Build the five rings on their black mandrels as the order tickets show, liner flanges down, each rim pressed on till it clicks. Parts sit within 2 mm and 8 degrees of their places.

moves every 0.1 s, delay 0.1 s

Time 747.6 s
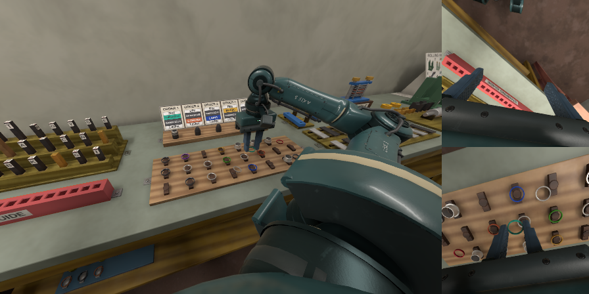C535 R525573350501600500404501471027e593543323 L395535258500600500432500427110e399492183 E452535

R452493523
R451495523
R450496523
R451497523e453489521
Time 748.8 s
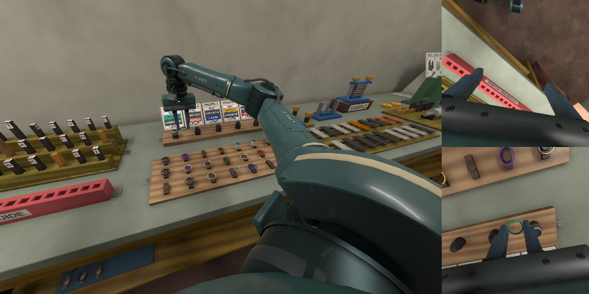C535 R462570381500600500404500471027e530532348 L395535258500600500432500427110e399492183 E452535

R477509513
R490506507
R497502503
hold
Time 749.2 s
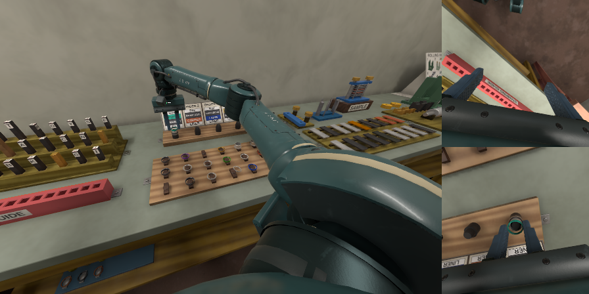C535 R453573385500600500404500471027e516532345 L395535258500600500432500427110e399492183 E452535

R500499501500500500500
hold
R500500500
hold
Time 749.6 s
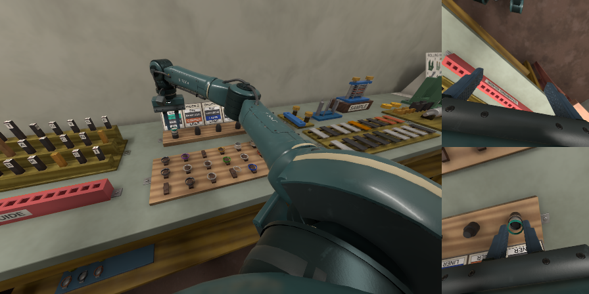C535 R453573385500600500404500471027e515532345 L395535258500600500432500427110e399492183 E452535

R501502500
R500504501
R500506501
R500506500
R500505500
